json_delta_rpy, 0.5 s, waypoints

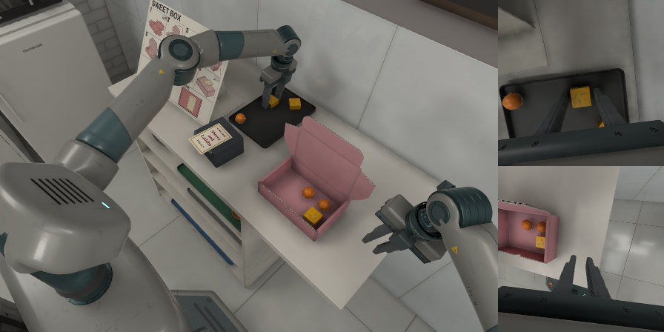R 542 -252 112, 0 26 -97, -1 -97 -26, 22. L 801 322 20, -1 16 -99, 100 0 -1, 57. Camera 128 -266 819, 41 43 -80, 72 -69 0

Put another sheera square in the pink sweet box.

{"right": {"position": {"x": -0.3, "y": -0.1, "z": -0.7}, "rotation": {"roll": 0.0, "pitch": -0.1, "yaw": 0.0}}, "left": {"position": {"x": -0.2, "y": 0.3, "z": 0.2}, "rotation": {"roll": 0.2, "pitch": -0.1, "yaw": 0.5}, "grip": 0.39}}
